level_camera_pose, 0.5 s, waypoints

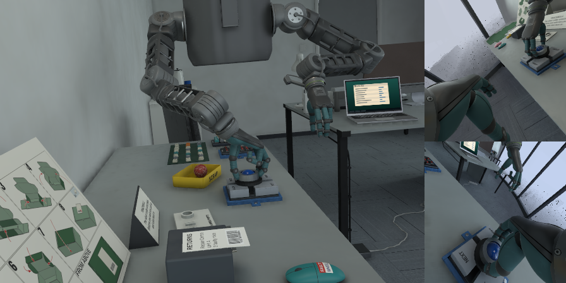R 75 327 1073, -1 100 0, 93 1 36, 51, tips 15 12 124, 24 79 125, 6 78 125, -10 43 56. L 316 259 1258, 0 100 0, -7 0 100, 88, tips 15 5 124, 24 -98 125, 6 -99 125, -10 -40 66. Base. Camera 391, -2 21 98, 100 8 0
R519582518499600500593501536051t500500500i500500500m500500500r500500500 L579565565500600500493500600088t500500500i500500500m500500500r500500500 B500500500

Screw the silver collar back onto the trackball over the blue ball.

R518582518499600501580501440037t501523496i499488498m500489498r500499500 L579565565500600499493501600088t500501500i500499500m500499500
